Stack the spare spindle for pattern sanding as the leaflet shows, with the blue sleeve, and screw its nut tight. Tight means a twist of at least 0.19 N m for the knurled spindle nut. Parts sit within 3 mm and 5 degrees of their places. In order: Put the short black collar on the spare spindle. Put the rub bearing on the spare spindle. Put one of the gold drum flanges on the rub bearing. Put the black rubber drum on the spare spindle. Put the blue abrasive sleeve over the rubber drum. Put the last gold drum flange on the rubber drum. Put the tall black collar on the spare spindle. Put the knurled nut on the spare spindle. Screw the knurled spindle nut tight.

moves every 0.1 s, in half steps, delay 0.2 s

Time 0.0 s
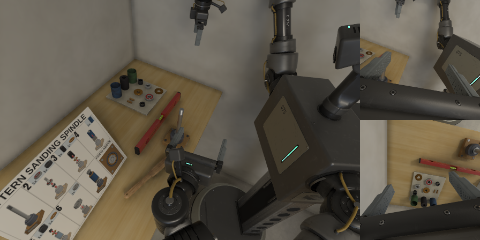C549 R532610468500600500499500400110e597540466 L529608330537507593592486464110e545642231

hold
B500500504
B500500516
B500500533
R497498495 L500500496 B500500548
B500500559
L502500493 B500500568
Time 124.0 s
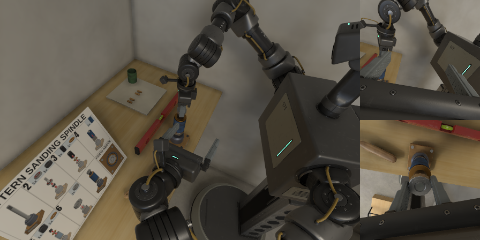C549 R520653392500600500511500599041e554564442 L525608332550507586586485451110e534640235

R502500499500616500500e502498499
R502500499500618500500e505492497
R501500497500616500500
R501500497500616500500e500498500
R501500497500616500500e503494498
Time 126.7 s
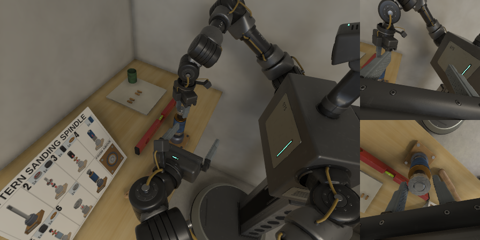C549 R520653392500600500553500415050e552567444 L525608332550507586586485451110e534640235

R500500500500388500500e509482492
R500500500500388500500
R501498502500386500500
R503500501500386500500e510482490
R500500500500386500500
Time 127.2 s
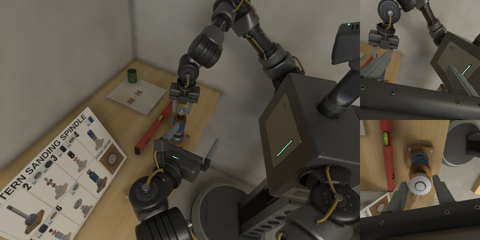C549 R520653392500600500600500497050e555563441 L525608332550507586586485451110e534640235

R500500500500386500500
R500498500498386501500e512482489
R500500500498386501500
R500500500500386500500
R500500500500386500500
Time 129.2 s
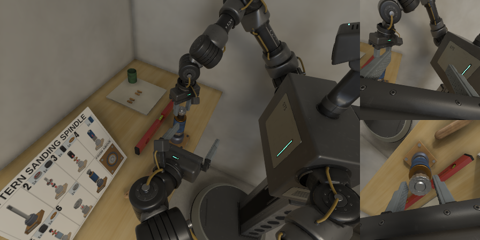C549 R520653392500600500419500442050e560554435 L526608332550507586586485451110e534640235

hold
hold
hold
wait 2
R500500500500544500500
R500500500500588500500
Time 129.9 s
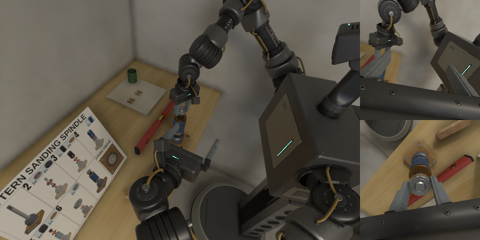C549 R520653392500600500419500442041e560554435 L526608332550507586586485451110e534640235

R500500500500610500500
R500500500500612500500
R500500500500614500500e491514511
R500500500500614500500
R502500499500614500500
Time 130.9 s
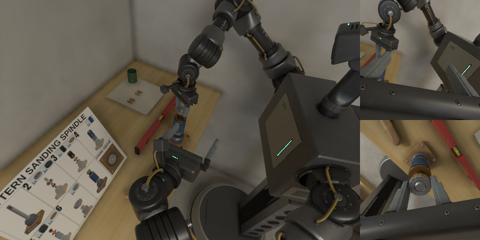C549 R520653392500600500450500587041e555562441 L525608332550507586586485451110e534640235

R502500499500614500500
R502500499500614500500e492514506
R502500499500614500500
R502500499500614500500
R502500499500614500500e499498498
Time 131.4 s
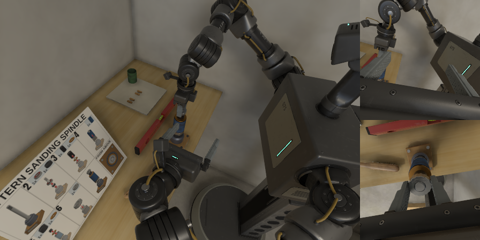C549 R520653392500600500546500589041e553566443 L525608332550507586586485451110e534640235

R502500499500614500500
R501500497500612500500e500500500
R501500497499610498500e502500499
R501500497500596500500e505492497
R501500497500582500500
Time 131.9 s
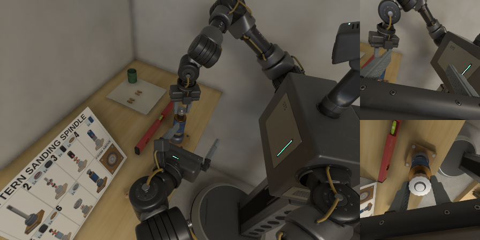C549 R520653393500600500599500510041e552567444 L526608332550507586586485451110e534640235

R501500497500574500500
R501500497500572500500e496508505
R501500497498572501500e503496501
R501500497500570500500e507488495
R502500499500492500500e500502500
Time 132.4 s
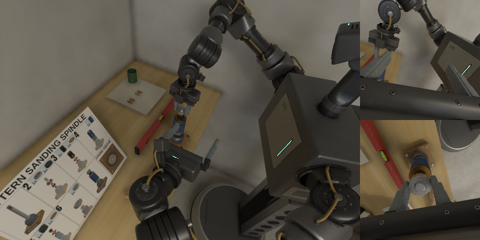C549 R520653393500600500581500441041e552568443 L525608332550507586586485451110e534640235

Re495508503
hold
hold
hold
R502498499500506500500
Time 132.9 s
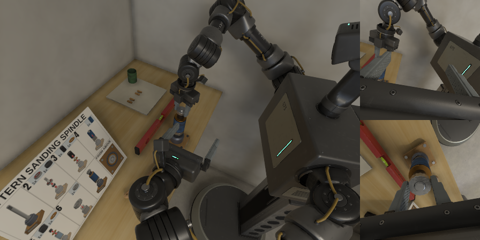C549 R520653392500600500575500434042e552567443 L525608332550507586586485451110e534640235

R502498499500512500500
R502498499500512500500
hold
hold
R503500501500514500500e505492497
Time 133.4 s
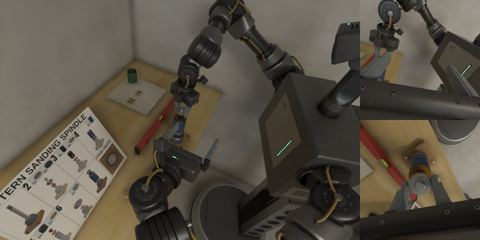C549 R520653392500600500571500430042e552568443 L525608332550507586586485451110e534640235

R503500501500526500500e509484492
R502498499500522500500
hold
hold
R502498499500514500500
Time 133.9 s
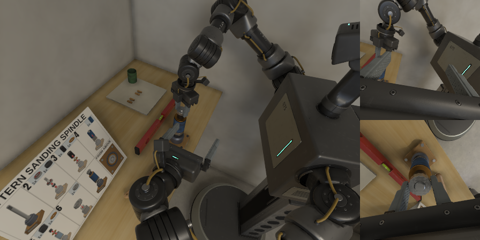C549 R520653392500600500562500422042e553566443 L525608332550507586586485451110e534640235

R502498499500526500500
R502498499500522500500
hold
hold
R502500499500512500500
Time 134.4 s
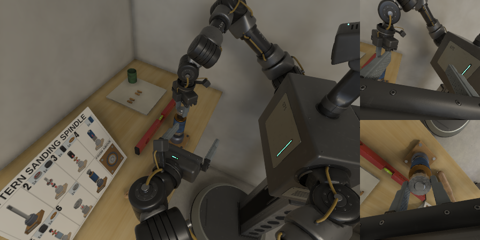C549 R520653392500600500552500415041e553566443 L525608332550507586586485451110e534640235

R502500499500524500500
R502500499500522500500
hold
hold
hold
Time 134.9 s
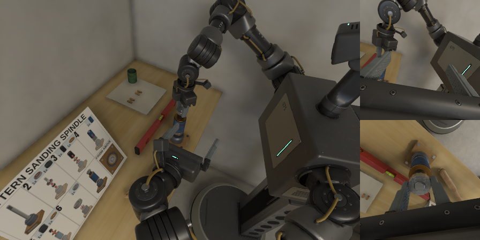C549 R520653392500600500542500409040e552567443 L525608332550507586586485451110e534640235

R502500499500502500518
hold
hold
hold
R501490502
R501476502
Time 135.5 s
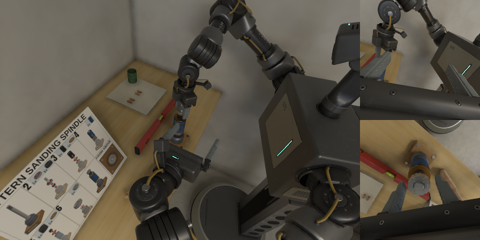C549 R520653392500600500542500409058e552567443 L526608332550507586586485451110e534640235

R507452503
R521426505e538448503
R543412509e563426508
R563416515e571428519
R566434515
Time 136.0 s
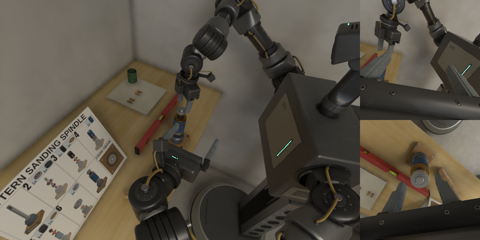C549 R522642393500600500541500409058e556561443 L525608332550507586586485451110e534640235

R551454514
R528478510
R511492505
R502498499
hold
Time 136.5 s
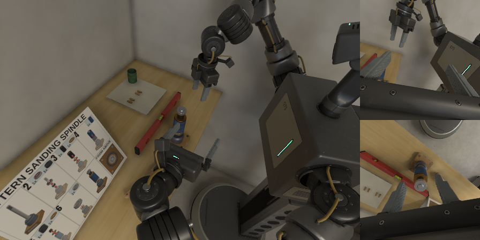C549 R535629396499600500541500409058e569550448 L526608332550507586586485451110e534640235

hold
hold
hold
hold
hold
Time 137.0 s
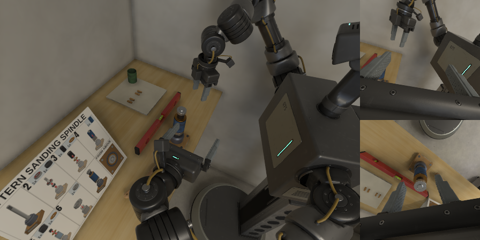C549 R535629396500600500541500409058e569550448 L526608332550507586586485451110e534640235

hold
hold
hold
hold
hold
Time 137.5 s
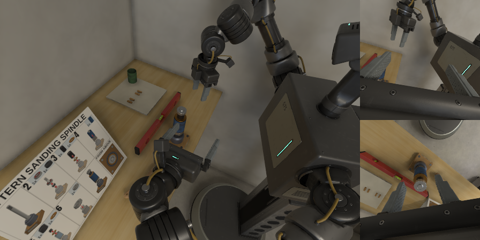C549 R535629396500600500541500409058e569550448 L526608332550507586586485451110e534640235

hold
hold
hold
hold
hold
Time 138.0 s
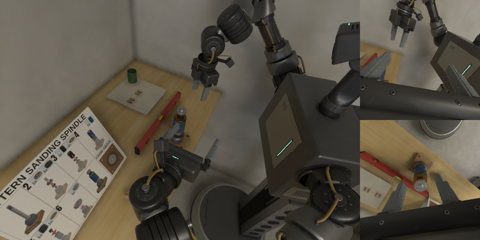C549 R535629396500600500541500409058e569550448 L526608332550507586586485451110e534640235

done
